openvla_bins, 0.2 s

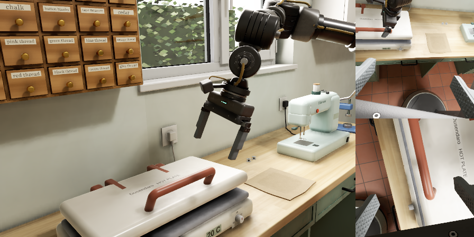R 93 63 710, -31 92 22, -63 -38 68, 110. L 342 -176 401, -23 50 84, 92 -17 35, 110. Camera 521, -5 -97 -23

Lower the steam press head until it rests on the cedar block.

done
